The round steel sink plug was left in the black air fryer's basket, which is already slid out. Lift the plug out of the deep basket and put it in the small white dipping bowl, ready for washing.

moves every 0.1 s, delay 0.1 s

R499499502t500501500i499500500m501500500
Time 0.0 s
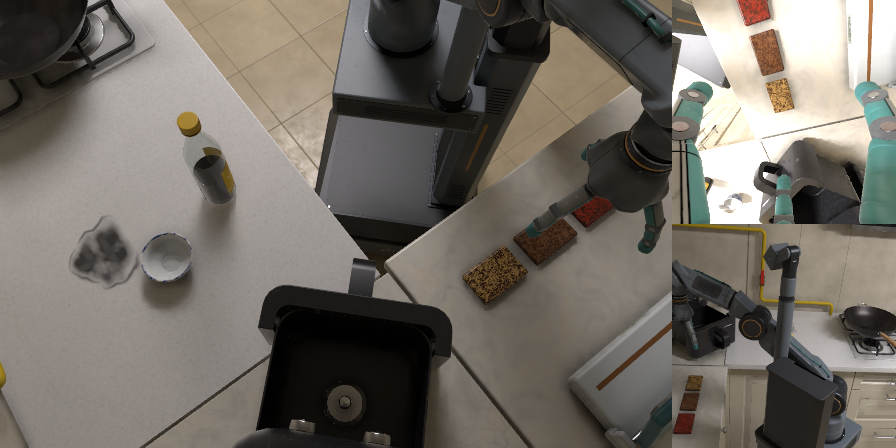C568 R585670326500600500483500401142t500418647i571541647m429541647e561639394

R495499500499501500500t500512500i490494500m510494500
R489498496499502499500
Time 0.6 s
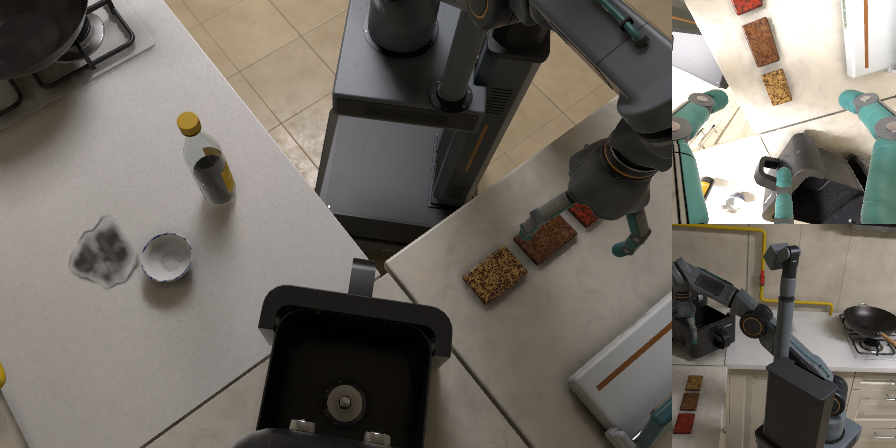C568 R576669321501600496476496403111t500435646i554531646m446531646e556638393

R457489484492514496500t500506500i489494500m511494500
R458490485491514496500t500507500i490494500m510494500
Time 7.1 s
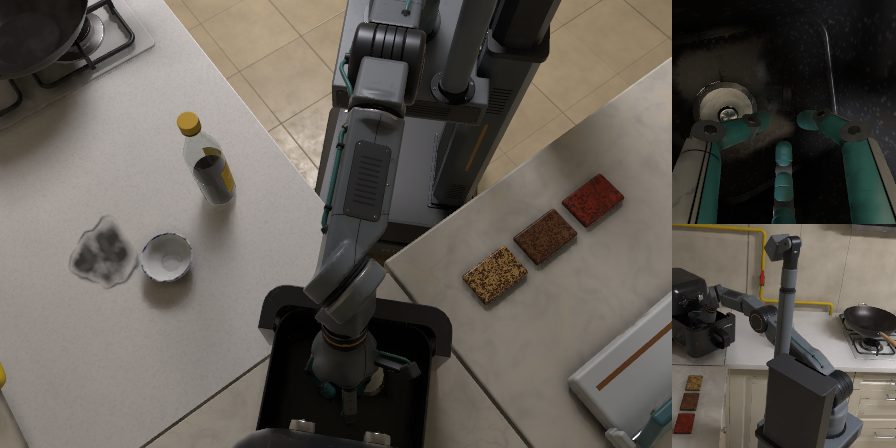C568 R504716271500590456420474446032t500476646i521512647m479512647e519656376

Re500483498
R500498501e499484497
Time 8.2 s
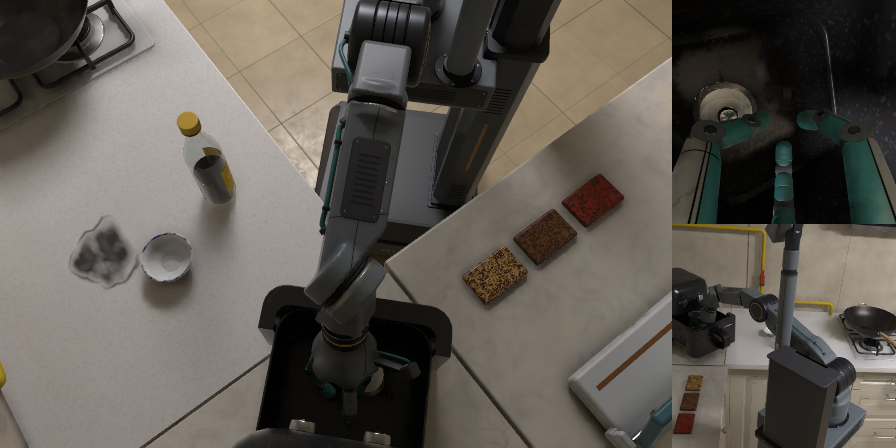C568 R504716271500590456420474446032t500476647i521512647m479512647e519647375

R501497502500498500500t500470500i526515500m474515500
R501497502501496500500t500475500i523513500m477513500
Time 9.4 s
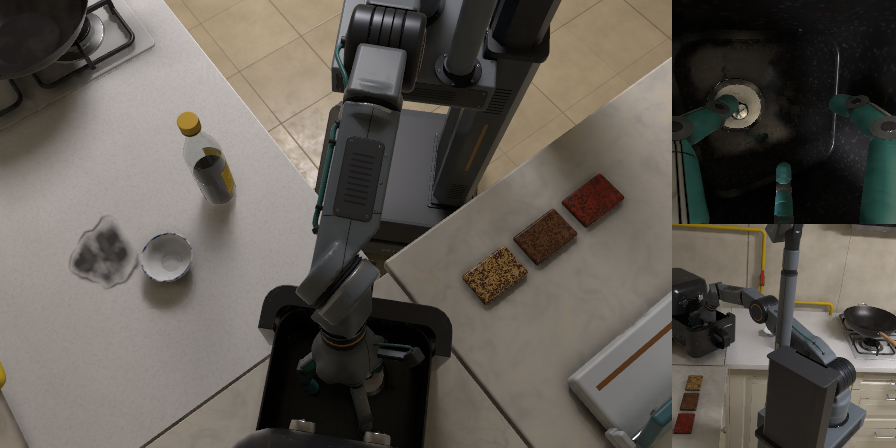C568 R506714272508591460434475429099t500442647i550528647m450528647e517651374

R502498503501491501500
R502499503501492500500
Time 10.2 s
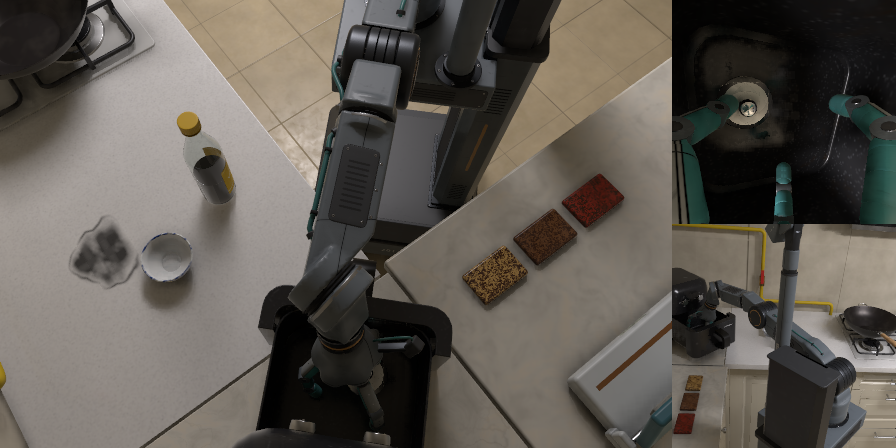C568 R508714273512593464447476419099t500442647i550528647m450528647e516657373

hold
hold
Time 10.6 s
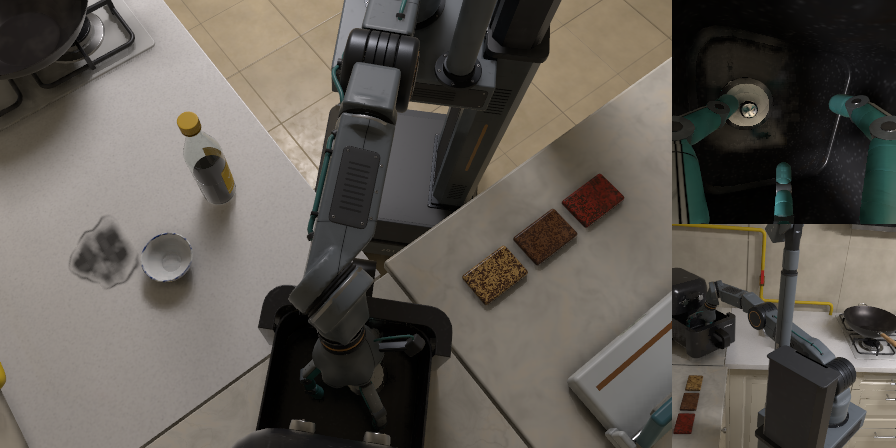C568 R508714273513593465449476417099t500442647i550528647m450528647e516658373

R500504503
R500507503
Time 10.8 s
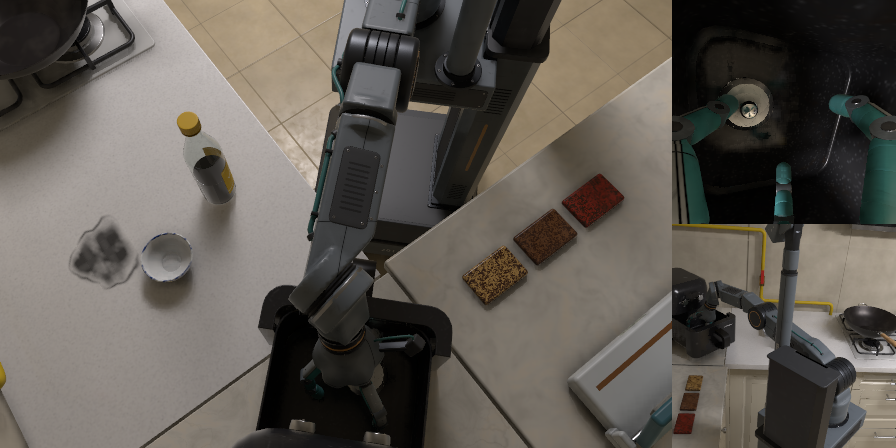C568 R508715273513593465449476417099t500442647i550528647m450528647e516657373

R500508503
R499508502
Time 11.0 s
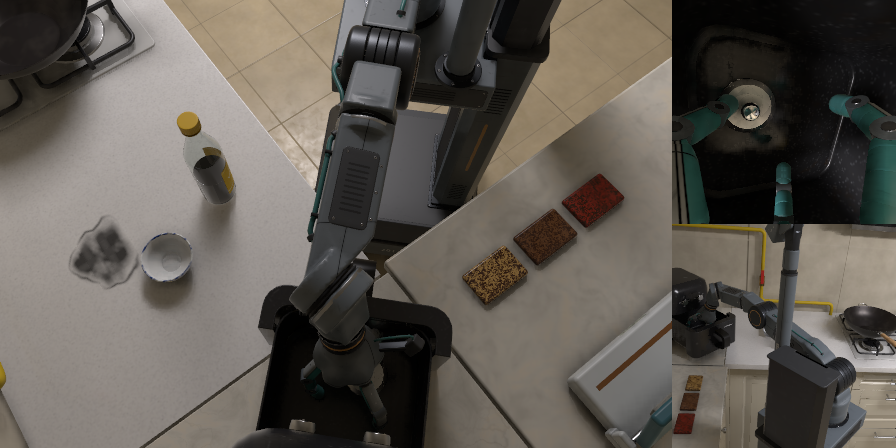C568 R508717274513593465449476417099t500442647i550528647m450528647e516656373

R500506501t500506500i496498500m504498500
R500505501
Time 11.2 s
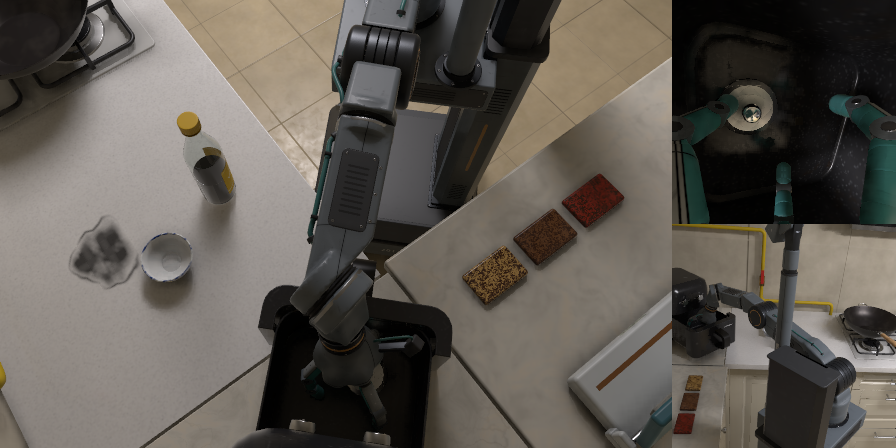C568 R508718273513593465449476417097t500444647i549528647m451528647e516657373

R500503502i496498500m504498500
R500502502i496498500m504498500
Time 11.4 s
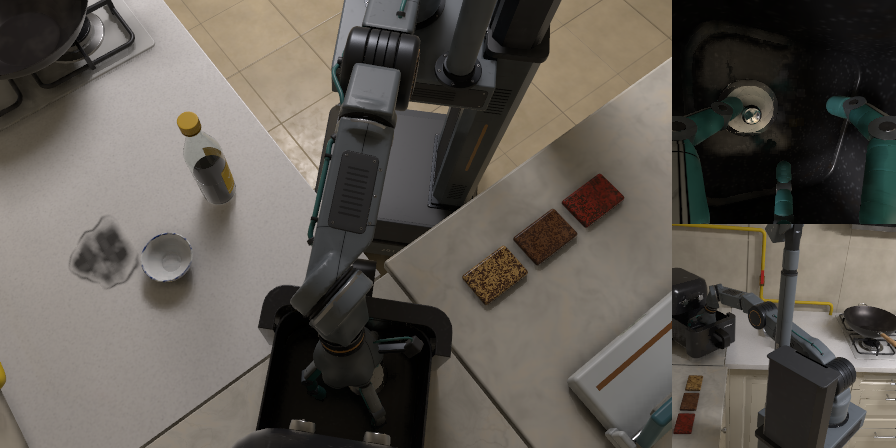C568 R508719273513593465449476417090t500448647i546527647m453527647e516657373

Ri496498500m504498500
Rt500502500i496498500m504498500
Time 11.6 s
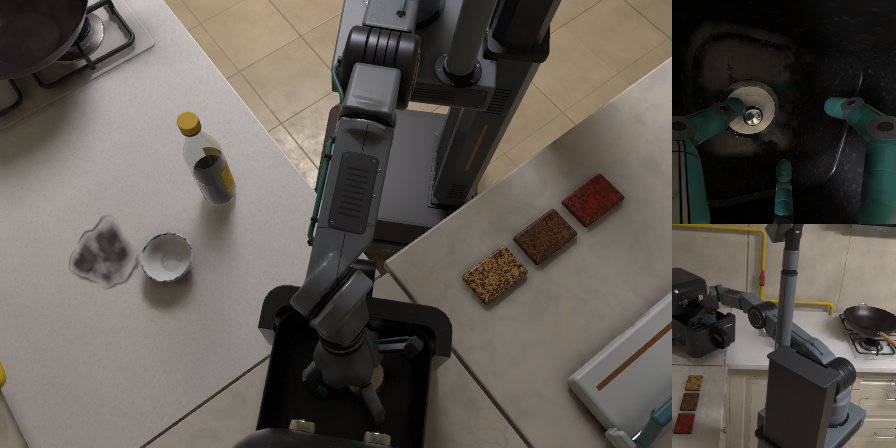C568 R508719273513593465449476417087t500448647i544526647m456525647e516657373

R499500502t500504500i496498500m504498500
Rt500505500i496498500m504498500
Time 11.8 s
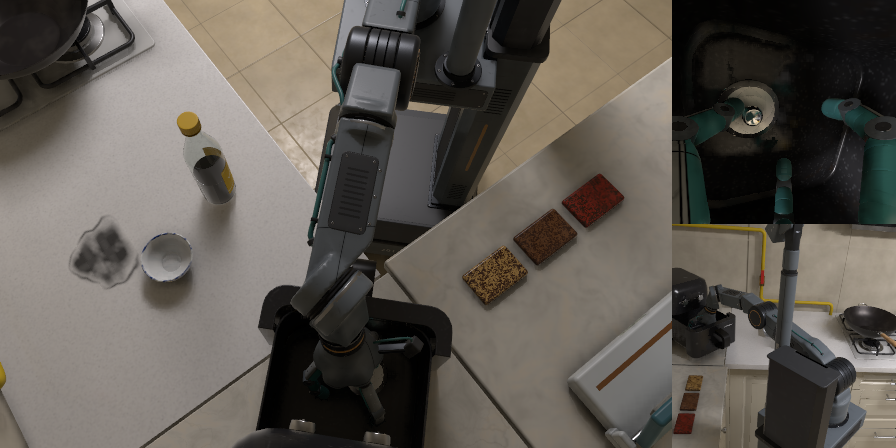C568 R508720273513593465449476417083t500450647i542524647m458524647e516657373

Rt500505500i496497500m504498500
R500500501t500499500i496497500m504497500
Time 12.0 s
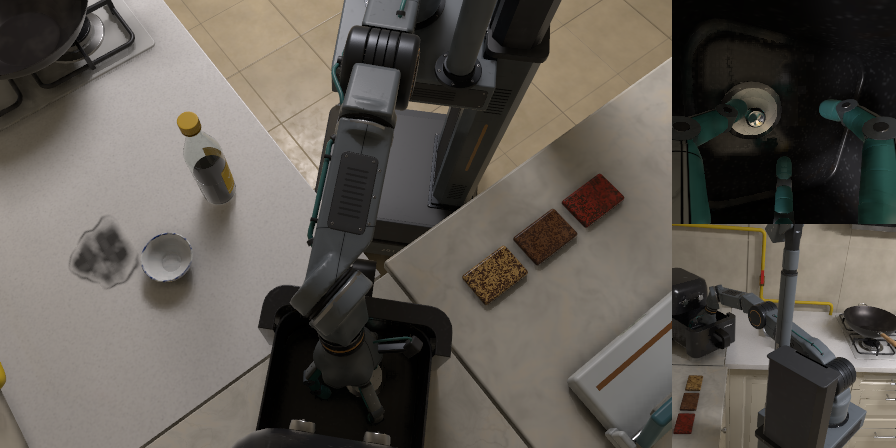C568 R508720274513593465449476417077t500453647i540523647m460523647e516657373

Rt500498500i496497500m504497500
Ri495498500m504497500
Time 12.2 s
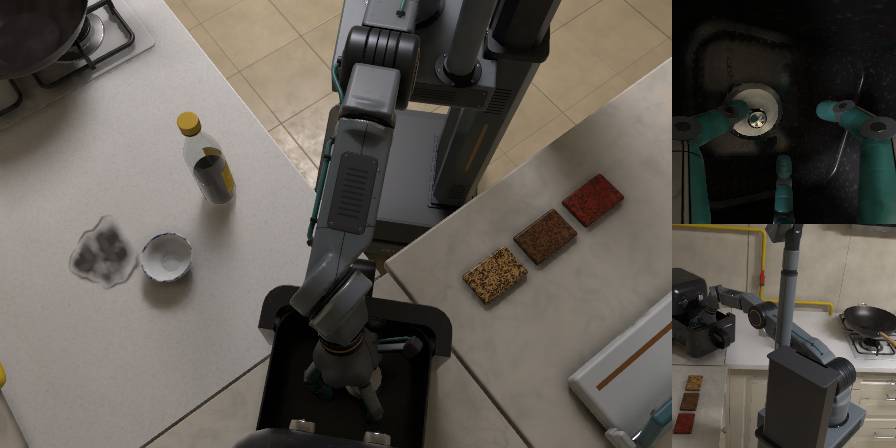C568 R508720273513593465449476417074t500451647i538521647m462521647e516657373

R500500502i495498500m505498500
Ri495497500m505498500
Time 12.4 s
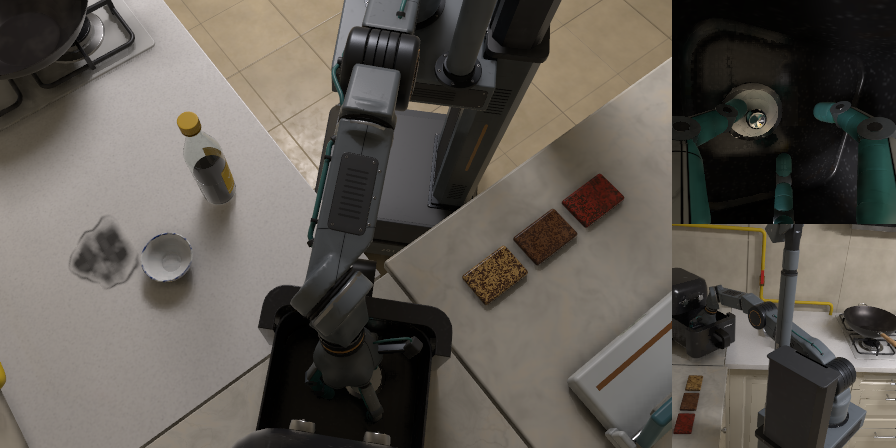C568 R508720273513593465449476417070t500451647i535520647m465520647e516657373

R500500502i495497500m505497500
R500500501i495497500m505497500
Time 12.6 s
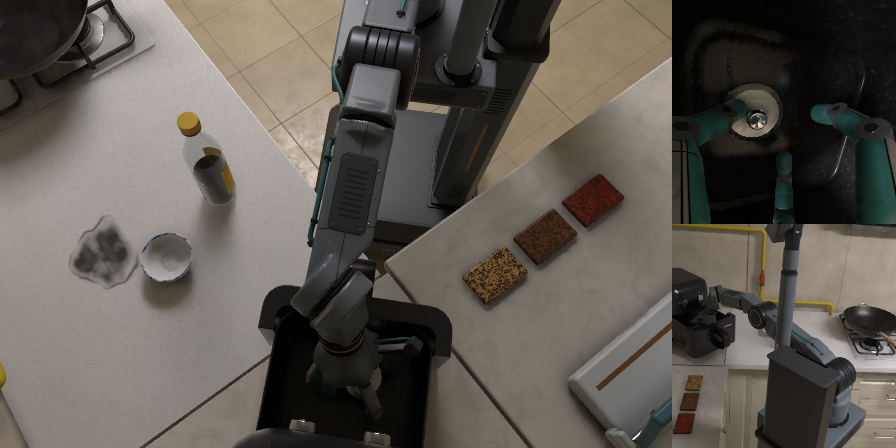C568 R508720274513593465449476417066t500451647i532518647m468519647e516657373

Ri495497500m505497500
Ri495497500m505497500
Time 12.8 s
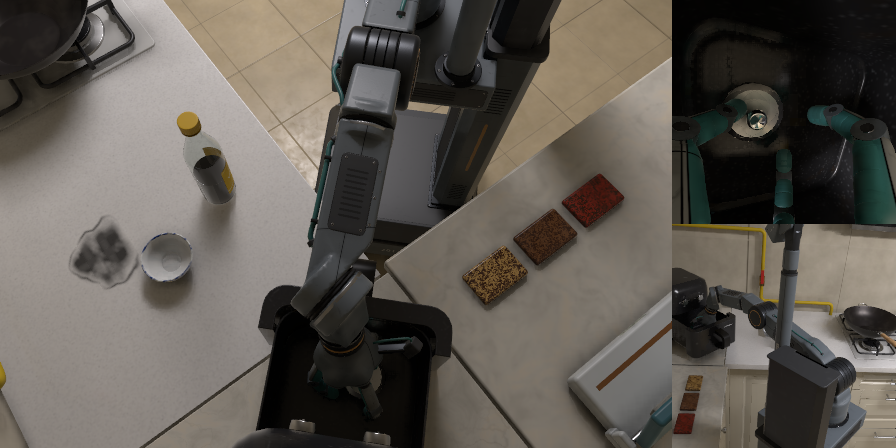C568 R508721273513593465449476417062t500451647i529517647m471517647e516657373

R499500502i495497500m505497500
Ri495497500m505497500
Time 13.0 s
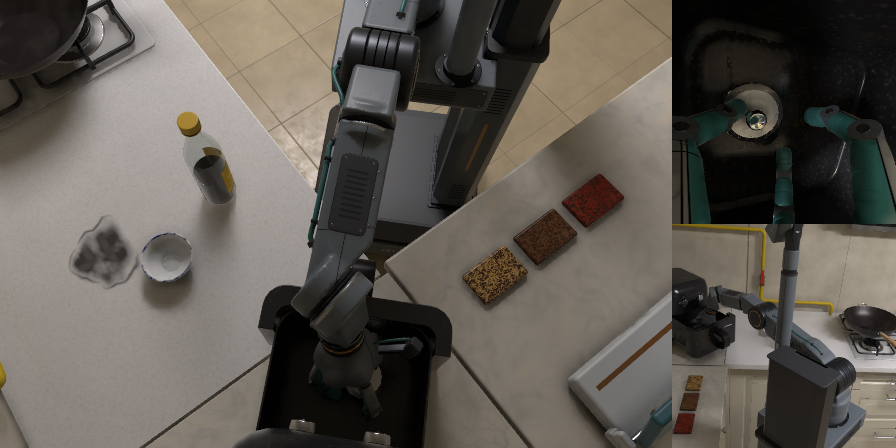C568 R508721273513593465449476417057t500451647i526515647m474515647e516657373

R499501502i495497500m505497500
Ri495497500m505497500
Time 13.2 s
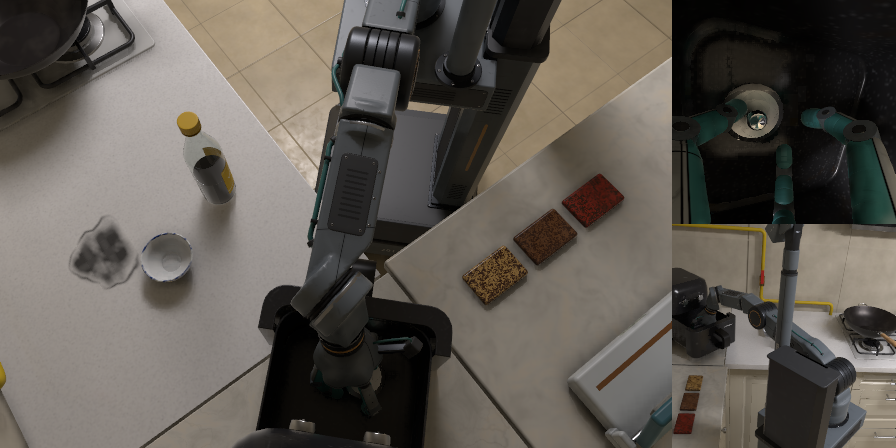C568 R508721274513593465449476417052t500451647i523513647m477513647e516657373

R500502501i495497500m505497500
R500503501i495497500m505497500
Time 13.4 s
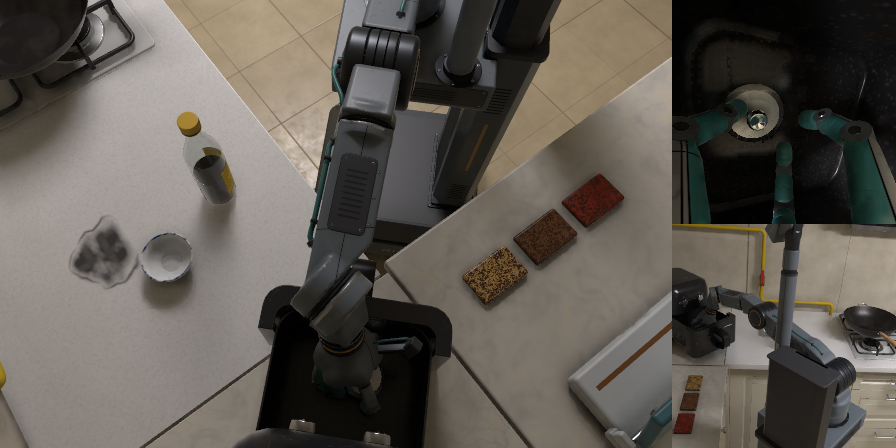C568 R508721274513593465449476417047t500452647i520512647m480512647e516657373

R500504501i495497500m505497500
R499505501i495497499m505497499
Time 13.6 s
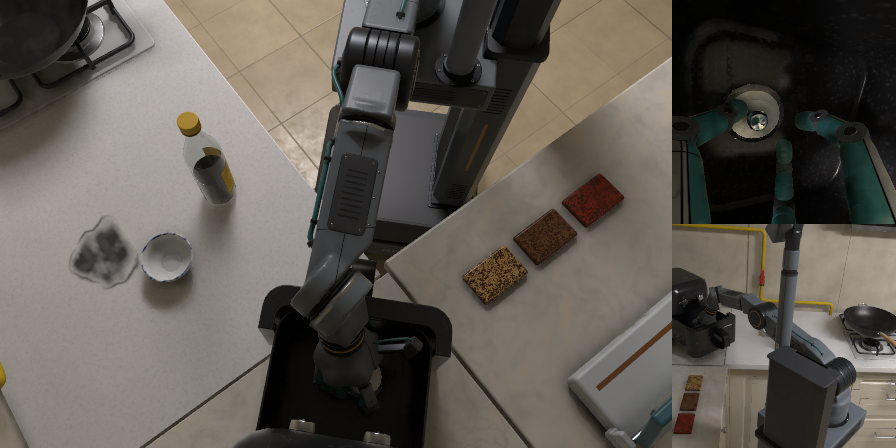C568 R508721274514593465449476417043t500452646i517510647m482510647e516657373

R499505501i495497499m505497499
Ri495497500m505497500
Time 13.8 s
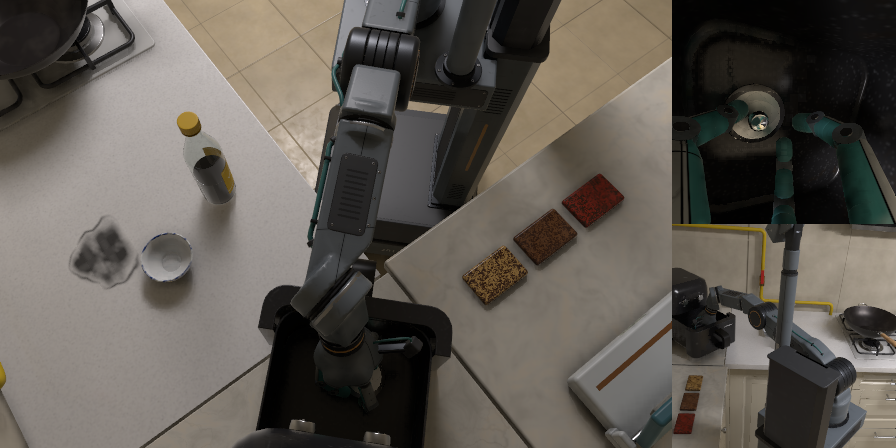C568 R508721274514593465449477417038t500453646i514508646m485508647e516657373

R499506500m504498500
Ri496498500m504498500
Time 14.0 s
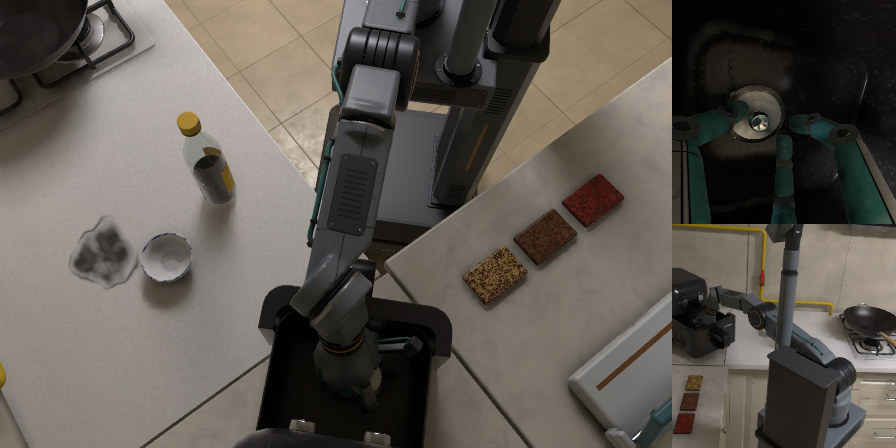C568 R508721274514593465449477417033t500453646i512507647m488507647e516657373

Ri495497500m505497500
Ri495497500
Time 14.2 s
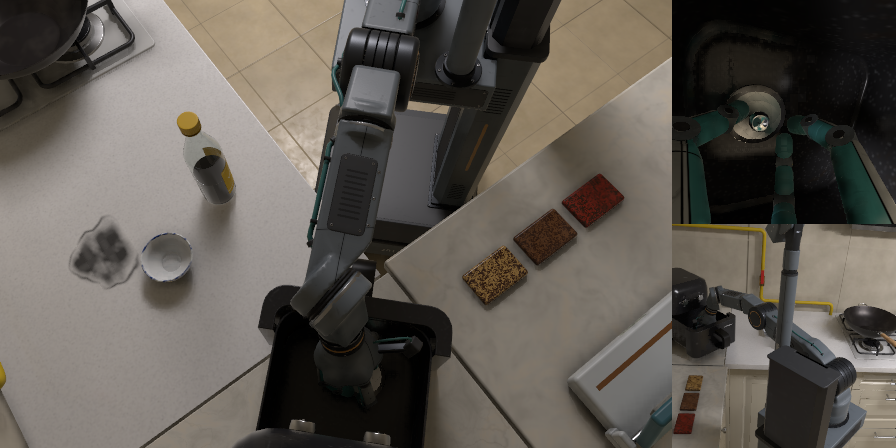C568 R508721274514593466449477417030t500453646i509505647m490506647e516658373

Ri495497500m505497500
Rt500500501i497498499
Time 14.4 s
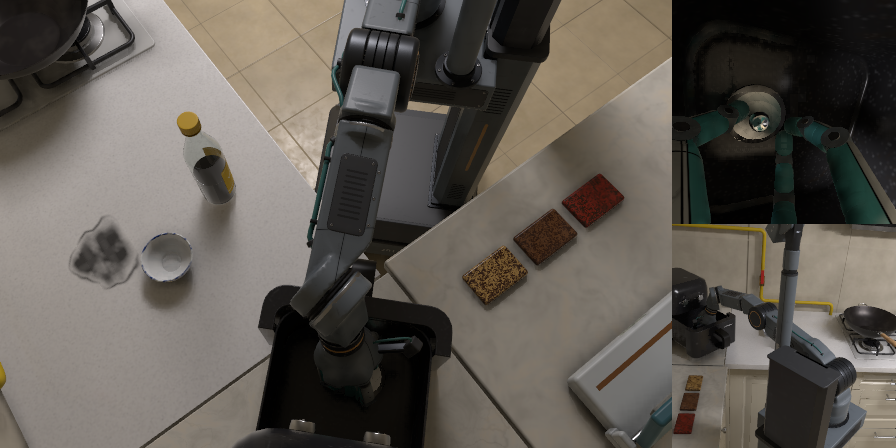C568 R508721274514593466449477417026t500454646i507504647m492504647e516658373

Rt500505500i494497496m506497496
Rt500512499i487493491m513493491
